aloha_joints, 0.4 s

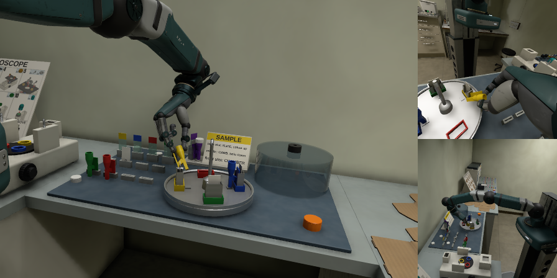R joints 28 78 35 111 -136, 509 -282 103, -42 -25 -87, -47 88 -3, 5, tips 16 31 124, 16 59 126, 6 44 67. Torso joints 728. Base. Camera -186 -270 313, 96 -12 -26, -10 -99 7
[0.495, 1.362, 0.607, 1.942, -2.370, 0.06, 0.016, 0.031, 0.124, 0.016, 0.059, 0.126, 0.006, 0.044, 0.067, 0.728, 0.000, 0.000, 0.000]

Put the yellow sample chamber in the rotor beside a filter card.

[0.543, 1.245, 0.787, 1.884, -2.415, 0.00, 0.016, 0.034, 0.124, 0.016, 0.056, 0.125, 0.006, 0.044, 0.071, 0.728, 0.000, 0.000, 0.000]
